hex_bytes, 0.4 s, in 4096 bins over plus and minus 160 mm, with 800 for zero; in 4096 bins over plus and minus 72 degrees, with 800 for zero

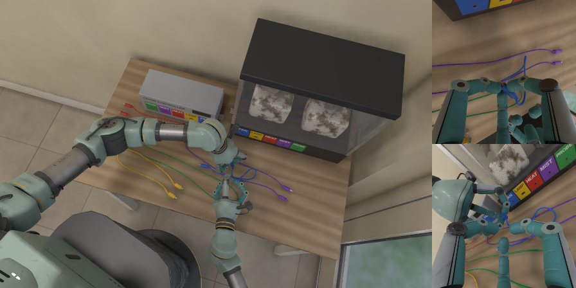R 84 994 270, 13 18 97, 25 94 -21, 21, tips 0 -18 133, 16 9 132, -16 9 132. L 91 1014 337, 34 94 -3, 94 -34 -7, 10, tips 0 14 132, 10 -8 130, -8 -8 131. Base. Camera 1101, 3 93 37, 100 -4 0

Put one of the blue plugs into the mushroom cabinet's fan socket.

7FC8138B379E70F7CBD99800800800800800800800800800800800800800800800FFF800800800800800800800800800800800800
